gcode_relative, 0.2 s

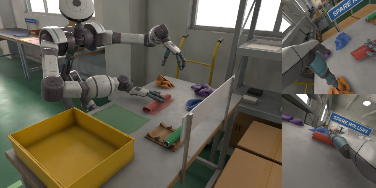R 817 29 816, 47 20 -86, 88 -5 47, 36, tips 72 128 92, 38 177 119, 7 192 124. L 823 263 1042, -1 0 -100, -100 -7 1, 119, tips 22 14 152, 30 -130 154, 6 -130 154. Base. Camera 1516 -961 1465, -56 71 -42, 78 62 1

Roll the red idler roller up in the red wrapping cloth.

T1 G91 G1 X4.8 Y-0.2 Z-0.1 A0.0 B0.0 C0.0 S36.6
